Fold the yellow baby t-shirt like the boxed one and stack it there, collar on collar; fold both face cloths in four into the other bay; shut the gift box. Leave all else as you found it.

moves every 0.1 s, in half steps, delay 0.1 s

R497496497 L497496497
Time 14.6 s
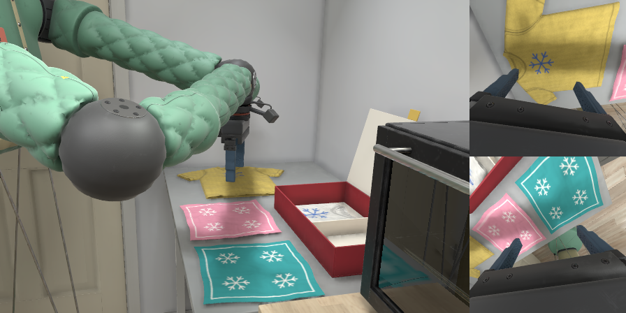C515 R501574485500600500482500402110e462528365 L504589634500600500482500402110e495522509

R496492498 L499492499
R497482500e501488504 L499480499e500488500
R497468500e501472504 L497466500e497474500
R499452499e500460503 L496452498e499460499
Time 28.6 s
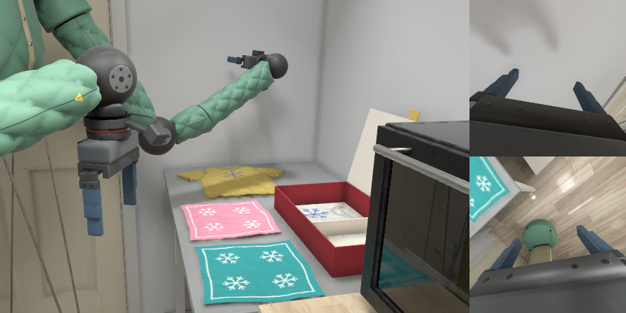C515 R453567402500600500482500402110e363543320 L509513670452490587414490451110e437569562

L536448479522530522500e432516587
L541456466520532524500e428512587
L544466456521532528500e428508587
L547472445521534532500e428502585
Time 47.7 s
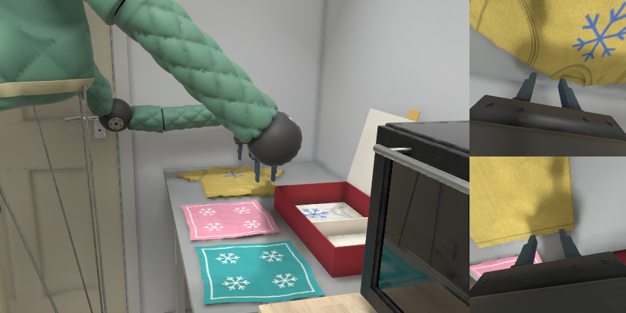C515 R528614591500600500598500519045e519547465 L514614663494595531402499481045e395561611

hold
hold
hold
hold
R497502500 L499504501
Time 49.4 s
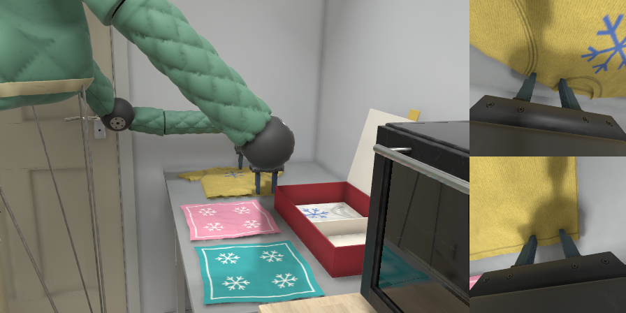C515 R529625591500600500598500519045e516550467 L515625664494595531402500481045e397560609

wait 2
R497502500500500500497 L496502501500500500497
L496502501500500500496
L496502501500500500508
L496502501500500500497
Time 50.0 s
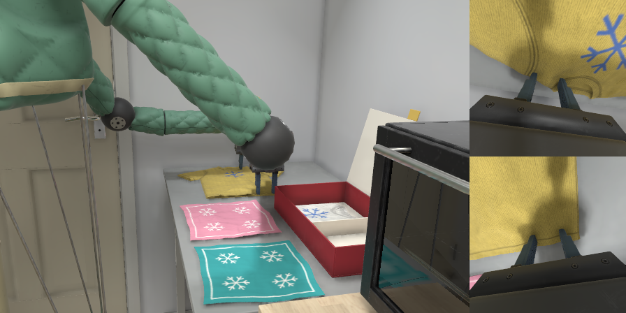C515 R529625591500600500598500519042e516550467 L515625664494595531402500481041e397560610

R497502500500500500497
hold
R499502499500500500497
L494502500500500500497
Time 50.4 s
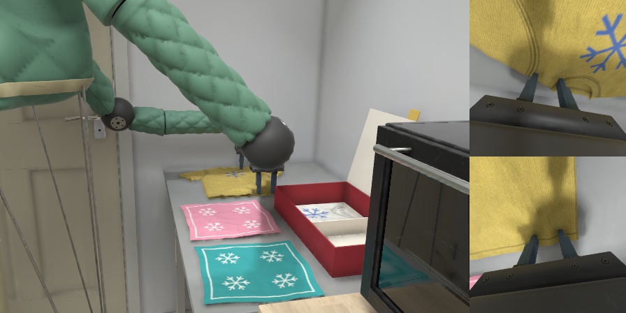C515 R529625592500600500598500519036e516550467 L515625665494595531402500481038e397560610

R497502500500500500497
L496502501500500500497
R496502499499500499497
L496502499500500500497
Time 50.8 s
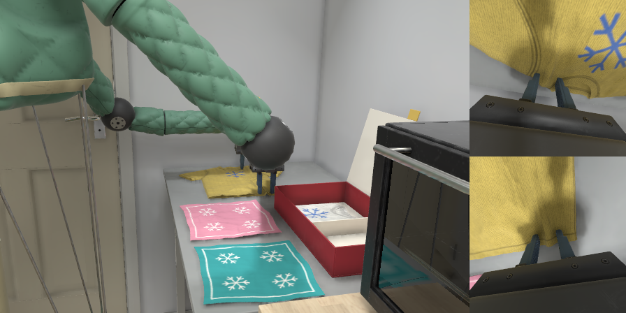C515 R529625592500600500598500519031e516550467 L515625665494595531402500481032e397560610

R499502499500500500497
L496502501500500500497
R497502497500502500497
L494502500499500499497
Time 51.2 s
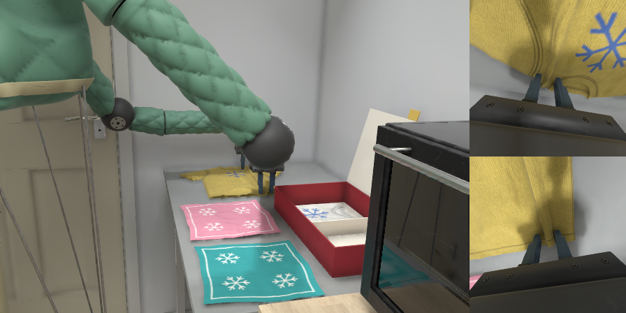C515 R529625592500600500598500519025e516550467 L515625665494595531402500481027e397560610

R497502500500500500497
L497502500500500500497
R499502499500500500497
L496502499500500500497
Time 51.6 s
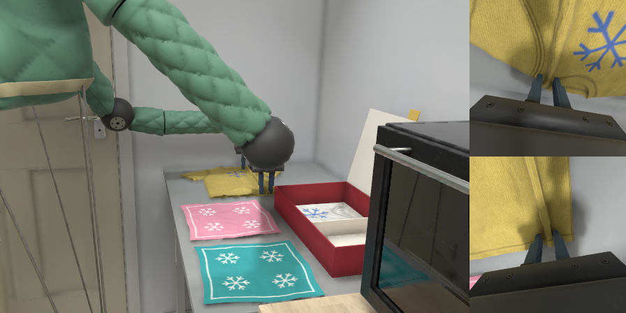C515 R529625592500600500598500519019e516550467 L515625665494595530402500481021e397560610

R497502497499500499497
L496502501500500500497
R497502500500500500497
L494502500500500500497
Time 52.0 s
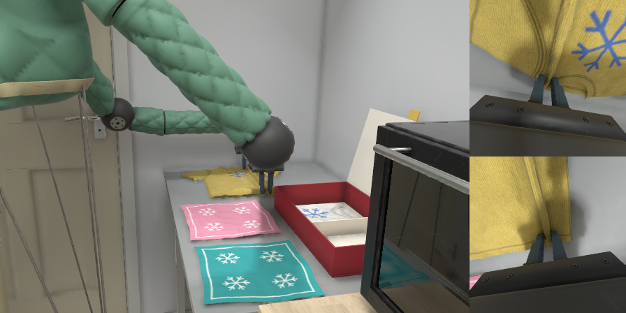C515 R529625592500600500598500519014e516550467 L515625665494595530402500481015e397560610

R499502499500500500497
L497502500500498500497
R497502497499500499497
L494502500500500500497
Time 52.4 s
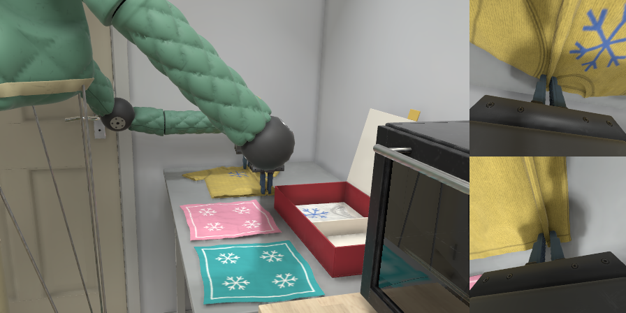C515 R529625592500600500598500519007e516550467 L515625665494595531402500481009e398560609

R497502500500500500497 L494502500
hold
hold
hold
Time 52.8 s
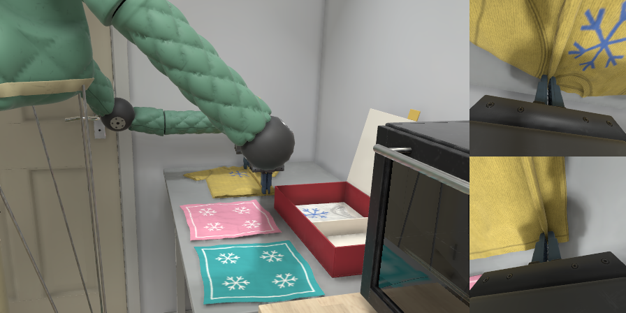C515 R529625592500600500598500519004e516550467 L515625665494595531402500481004e397560610

L496502501500500500497
hold
hold
L494500500499500501504
hold
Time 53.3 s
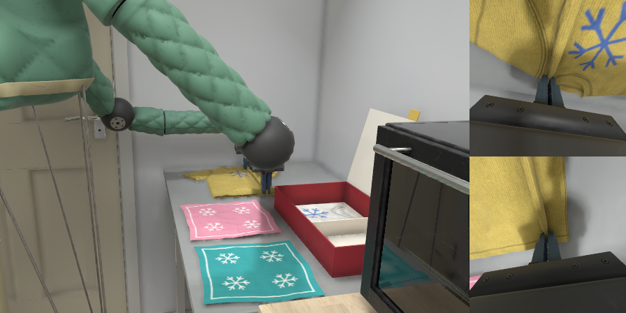C515 R529625592500600500598500519004e516550467 L515625665494595530402500481004e397560610

L497502500
hold
hold
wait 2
R497492497 L494492497500500497500
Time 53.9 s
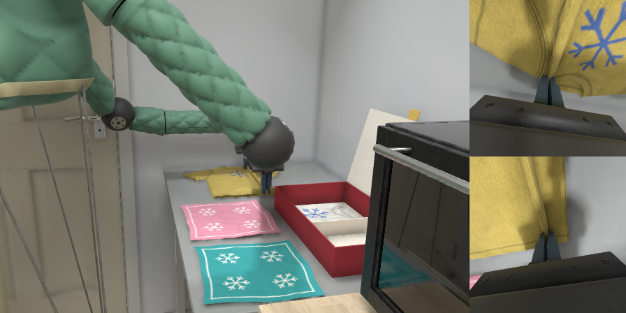C515 R529625592500600500598500519004e516550467 L515625665493595530402499481004e398560610

R497484494500500497500 L494484494500498494500
R497474491500500494500 L493474493500498494500
R496464490502498493500 L493464490499498493500
R497456489502498493500 L492458489499498493500
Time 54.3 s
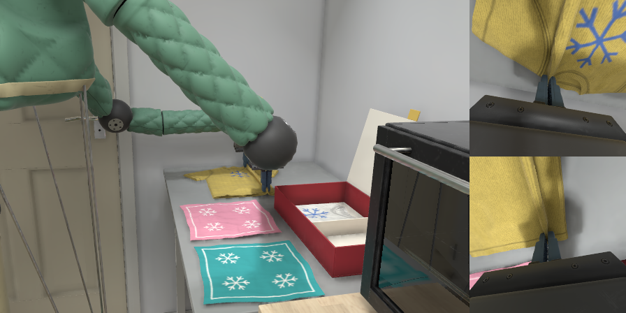C515 R529621590503600501598497520004e518549464 L514620663497595530402503480004e394562610

R496452487502498493500 L490454487497498491500
R497450489500496492500 L488452487499498490500
R499450490502496490500 L486450488499496490500
R499448490502496490500 L487448490499496490500
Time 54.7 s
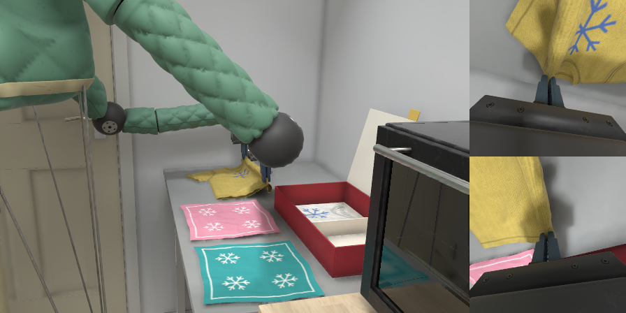C515 R529609587510599502597489522004e521546460 L512609660504596529403511477004e388565610

R496448490502496490500 L489446488499496490500e494506494
R496448493502496490500 L486448488499498490500
R494448494502496490500 L485448490497496489500
R494446497503494492500 L482446493497496489500
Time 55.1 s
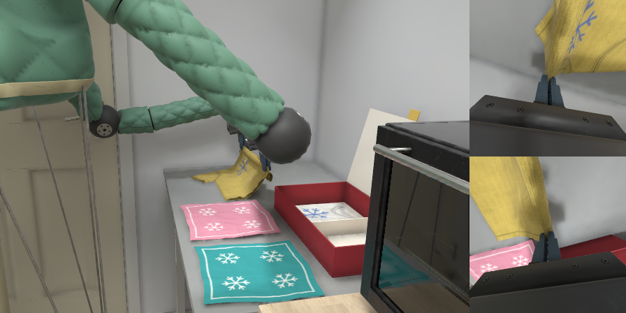C515 R529600586516599504595483525004e524543457 L510599658510595528405517475004e384567609

R494446497502494490500 L479448493497496489500
R496442496503494489500 L477442494497494489500
R494438497503492489500 L475436491496492487500
R496434499503490489500e521472505 L472434488496492487500
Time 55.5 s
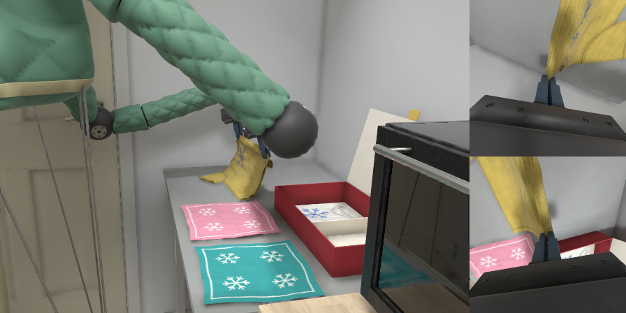C515 R528588585523597508593475529004e527539455 L506587656517595527408525471004e378569609

R496434501503488489500 L468436489496490487500e489508488
R497432500504486487500 L468434489497490486500e490510487
R497438500503486489500 L468440489497490486500
R500442503504486490500 L468444489497488486500
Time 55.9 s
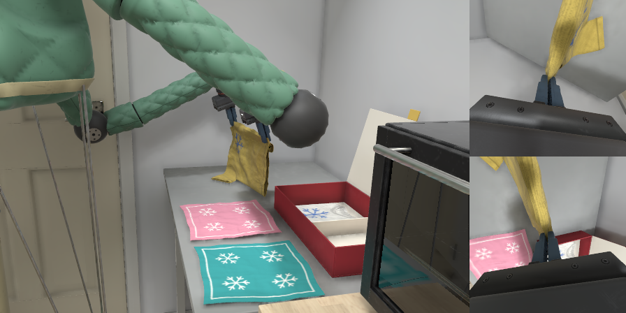C515 R528575585531594513587467537004e531533454 L499574654525593526413533464004e374572606

R500446506504486490500 L468446489496488487500
R503454506504486490500 L468454489496488487500
R504460507503486492500 L470460490497488489500
R507466510504484493500 L471466490497488489500
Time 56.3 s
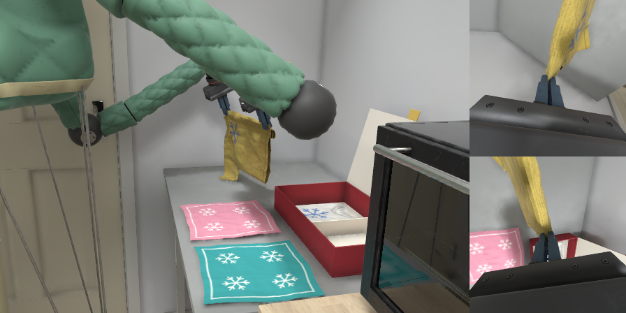C515 R529565586535592519580460544004e534529453 L493564651531591526420540456004e370574603

R508468514504482493500 L468470489497486489500
R510472519504480493500 L468474489499484490500e495512474
R509474524504478493500 L468474492499482490500
R511474528506478494500 L466476494499480490500
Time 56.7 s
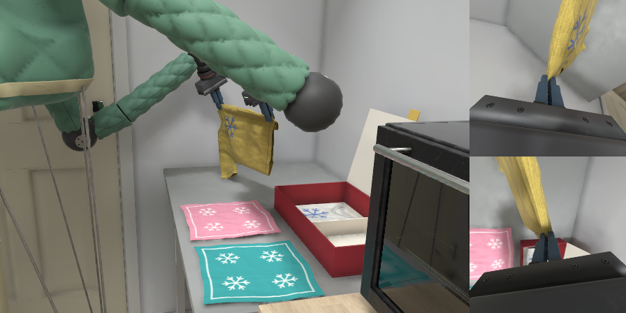C515 R532559590536589527571455554004e537525453 L487559649535589529429545446004e367577597

R512474533504476496500 L463476494499480490500
R511476537504474496500 L463478494499478490500
R512478541506474494500 L463478494499478490500
R512480544504474496500 L465482495499478493500
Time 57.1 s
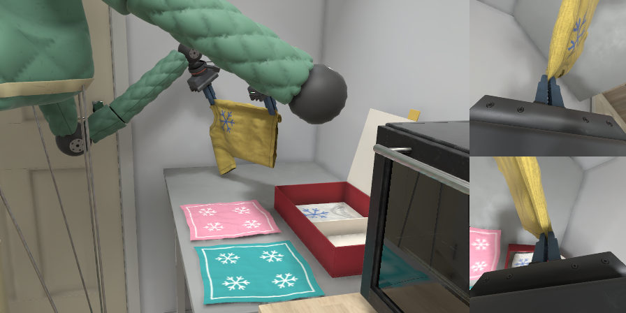C515 R535555598533587536559451564004e539522455 L480554648537587533442550436004e364580592

R509482547504472496500 L466484494499478493500
R508484548504474496500 L472486494500478492500
R506486550503474497500 L472488494500478492500e505510468
R506490550501474499500 L473490492499478493500
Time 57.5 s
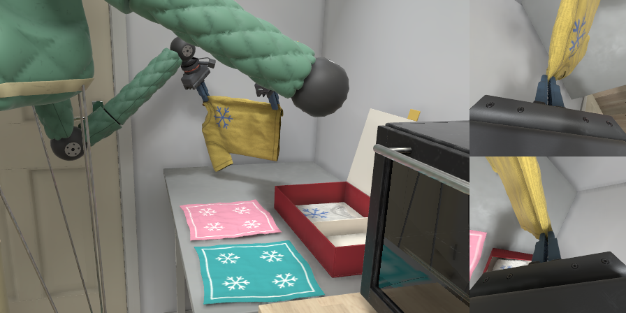C515 R537552609527585545544448573004e541519460 L474552646536585539456552427004e362582585

R506492550503474500500 L476492492499478493500
R506494552503474500500 L477496494500476494500
R503498558501474499500 L477498497500476494500
R502498565501472499500 L479500498500476494500
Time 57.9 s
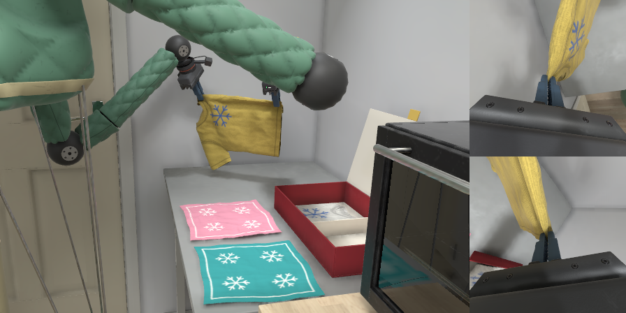C515 R539552620518585550529447580004e541516468 L469551645533583544471553420004e362584579

R500496569501472499500 L479500498500474494500
R497498575501470499500 L482500498500472494500
R496498576501470499500 L483498500499474493500
R493498576501470499500 L484498501499474493500
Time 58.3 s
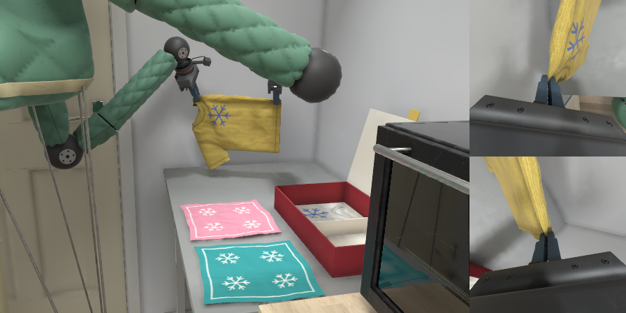C515 R539552636507584553510446584004e540514481 L466551645527582550490554416004e363585572

R490498576501470499500 L486500503500474494500
R489498572501472499500 L489500503501474496500
R487498568501476501500 L490500501501476496500
R489496561500478500500 L493500501501480496500
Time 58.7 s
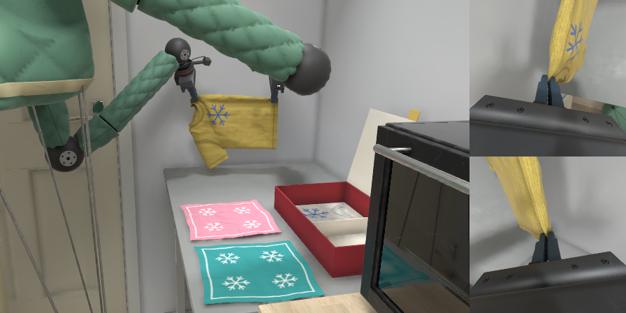C515 R538553652495584554493446584004e537512495 L464552646521581555507554416004e366586567

R489498549501482499500 L494500503500484497500
R489498538501486499500 L496498501500486497500
R492498527500490500500 L496498501500490497500
R496496513500494500500
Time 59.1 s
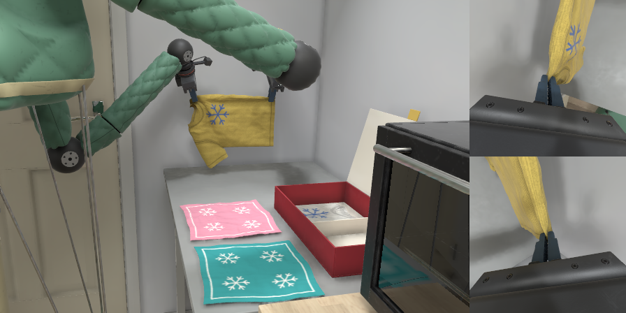C515 R536553661489584553484446582004e534511505 L464552646517581557517554418004e368586565

hold
hold
R497496497
hold
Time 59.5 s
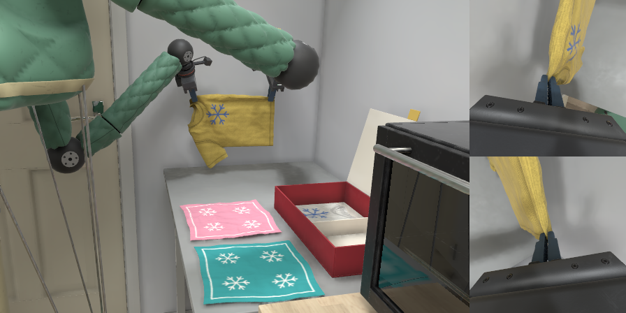C515 R536553661489584553483446582004e534511505 L463552646517581557517554418004e368586565

hold
hold
hold
hold
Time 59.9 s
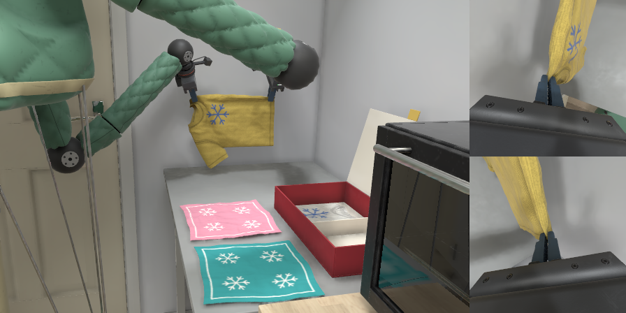C515 R536553661489584553483446582004e534511505 L464552646517581557517554418004e368586565

hold
hold
hold
hold
R499502499 L499502496
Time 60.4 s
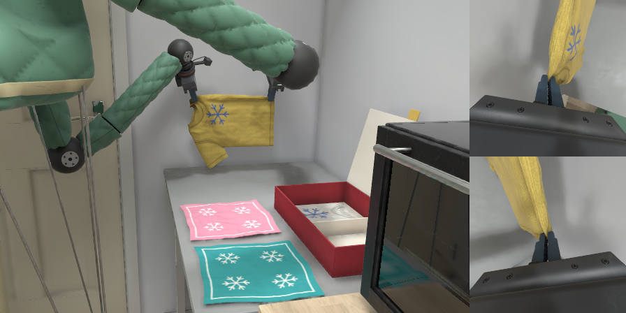C515 R536553661489584553483446582004e534511505 L464552646517581557517554418004e368586565

R499508496 L499508493501498501500
R499514490 L499516490500498503500
R500518489 L499520490500498503500
R502522487 L500522486500498503500
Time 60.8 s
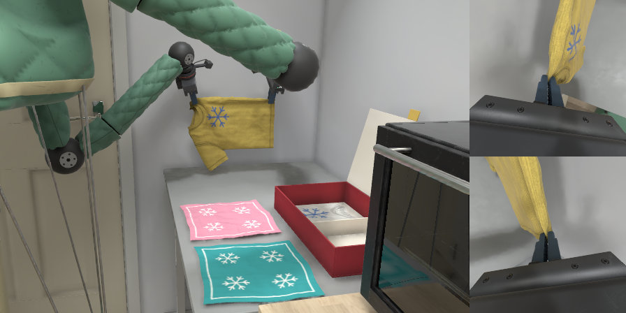C515 R536556660489584553483446582004e534512504 L464556645515581557517555418004e367586563

R500522486e496508501 L502522484500498503500
R500522483 L502522484499498501500
R500524480 L500524483497498503500
R502526476499500499500 L500524477497498503500
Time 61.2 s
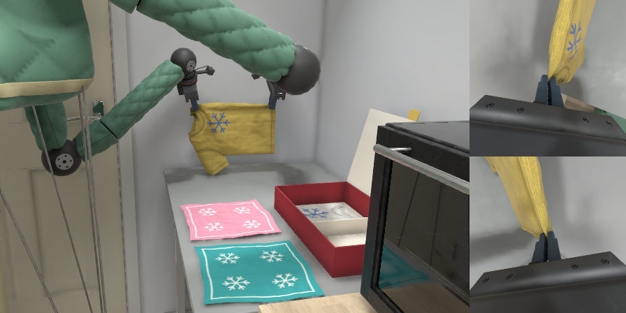C515 R537562656489584553483446582004e534514501 L464561642512582556517554418004e366587560

R503524475 L502526473497496503500
R503524472499500499500 L505526470497496503500
R503528469497500500500 L503526469497498503500
R505528468497500500500 L503528469497498503500
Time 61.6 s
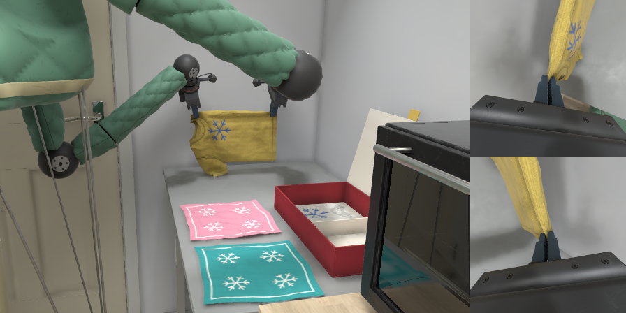C515 R538568650489585552483447583004e535517495 L466567635509583555517553417004e365587555

R506528466497500500500 L503530466497498503500
R503528466496500499500 L505530465496498504500
R503528466 L503528466496496504500
R505530468496500499500 L503530469494496503500
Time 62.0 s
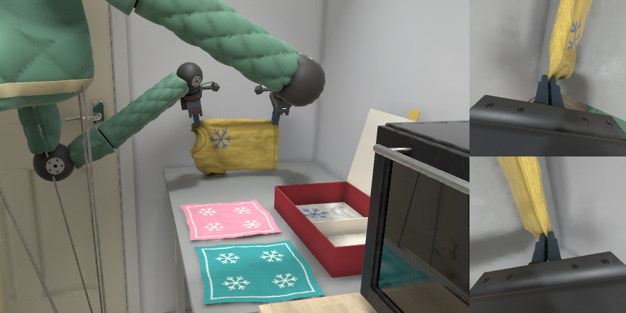C515 R540575643490586550483449584004e535519490 L467574628505585553517551416004e364588550

R505530468 L502532468
R502526470 L503530469497498503500
R503528469499500499500 L503528469496498504500
R503530469496500499500 L503530469496498504500
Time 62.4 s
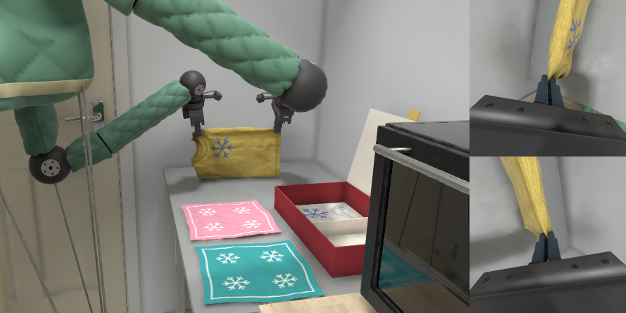C515 R541582636490587549483450585004e535522484 L469581621502586550518549415004e364588544

R503532469 L503532469497498503500
R503532469496498499500 L503532469497496503500e501498496
R503530469 L503530469494496503500e504498501
R503530469496500499500 L502530470494498503500e507498493
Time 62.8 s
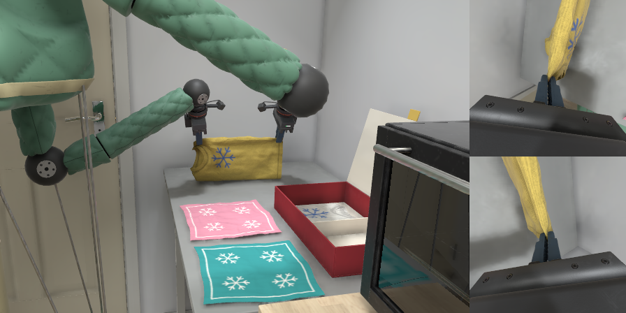C515 R543589630490588546482453586004e535524479 L470589615499588548518547414004e363588541

R505532468 L503530469496498504500e509500489
R505530470497500500500 L503530469497498503500e504500504
R505530470496500499500 L503532469496498501500e503500506
R503528472 L502530473494498503500
